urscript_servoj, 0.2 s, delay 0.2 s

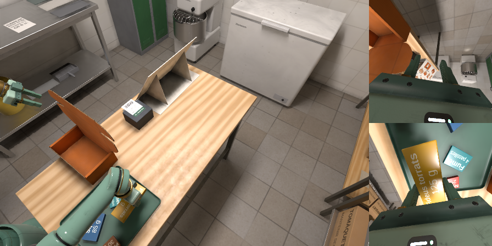R joints 119 41 -98 50 136 -116 34, 666 -407 86, 0 1 -100, -24 97 1, 57. L joints 122 55 -82 107 110 -88 59, 625 228 205, 58 -23 -78, 36 93 0, 50. Torso joints 166. Base. Camera 657 -716 911, 42 41 -81, 71 -71 0
servoj([2.0688, 0.7138, -1.7152, 0.8749, 2.3748, -2.0254, 0.5889]) # right
rq_move(122) # right
servoj([2.1335, 0.9624, -1.4276, 1.8624, 1.9118, -1.5350, 1.0233]) # left
rq_move(140) # left
set_torso([0.166])
set_base([0.000, 0.000, 0.0000])

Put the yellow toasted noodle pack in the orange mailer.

servoj([2.0659, 0.6980, -1.6529, 0.8887, 2.3775, -2.0926, 0.3584]) # right
rq_move(145) # right
